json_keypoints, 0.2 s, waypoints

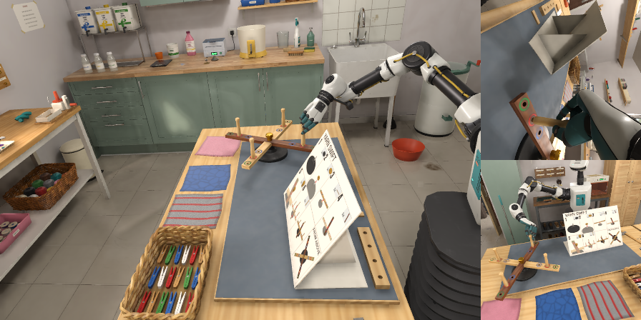R 603 -380 160, 60 0 -80, 2 100 1, 3, tips 15 33 124, 16 57 125, 7 45 63, -11 43 56, -22 42 51. Base. Camera 402 832 770, 33 -79 -51, -94 -33 -10
{"arm": {"points": [531.6, -380.1, 256.5, 603.0, -391.8, 160.1, 603.5, -368.8, 160.4], "thumb": [15.0, 33.0, 124.0], "index": [15.9, 57.2, 125.3], "middle": [6.9, 44.9, 63.2], "ring": [-10.5, 42.9, 55.6], "little": [-22.1, 41.7, 50.9]}, "base": [0.0, 0.0, 0.000]}

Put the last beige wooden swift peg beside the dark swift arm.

{"arm": {"points": [531.4, -380.3, 251.2, 602.9, -390.5, 154.8, 603.4, -370.6, 155.1], "thumb": [16.5, 44.0, 120.8], "index": [17.7, 45.2, 120.8], "middle": [6.8, 45.0, 63.2], "ring": [-10.3, 42.8, 55.6], "little": [-21.6, 41.7, 50.9]}, "base": [-0.1, 0.1, 0.000]}
